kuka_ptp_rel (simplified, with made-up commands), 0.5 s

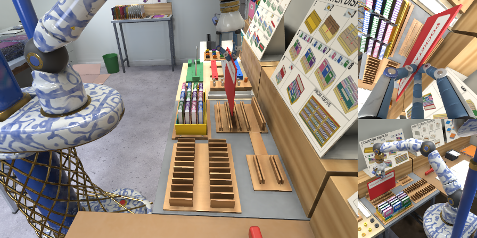R joints 7 46 44 70 -36 72 38, 621 156 248, 11 -3 -99, 99 -3 11, 0, tips 0 -9 146, 6 3 146, -4 4 146. Torso joints 575. Base. Camera 498 -624 507, -9 83 -55, 100 6 -6

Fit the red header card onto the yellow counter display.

PTP_REL {A1 5.49, A2 -9.49, A3 3.75, A4 17.69, A5 3.24, A6 -6.03, A7 5.08}
GRIP(29.3)
